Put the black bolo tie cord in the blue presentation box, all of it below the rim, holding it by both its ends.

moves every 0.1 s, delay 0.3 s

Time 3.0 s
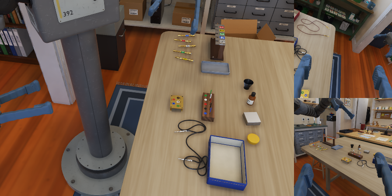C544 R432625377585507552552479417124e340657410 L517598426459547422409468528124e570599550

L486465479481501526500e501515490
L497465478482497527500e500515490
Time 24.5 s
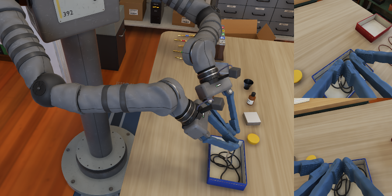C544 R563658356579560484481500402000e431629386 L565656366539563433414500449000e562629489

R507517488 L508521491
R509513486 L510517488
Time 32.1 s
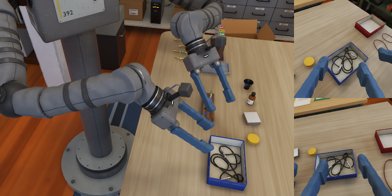C544 R542641353578560484481500402061e411626374 L557642383540563433414500449060e567624499

hold
hold
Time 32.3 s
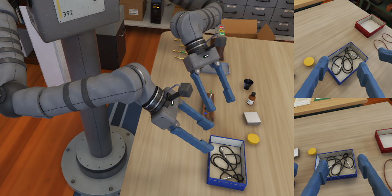C544 R542641353578560484481500402061e411626374 L557642383540563433414500449060e567624498

hold
hold
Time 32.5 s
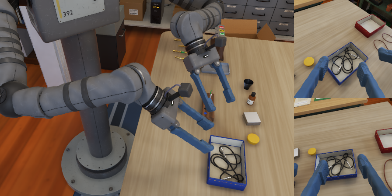C544 R542641353578560484481500402061e411626374 L557642383540563433414500449060e567624498

done
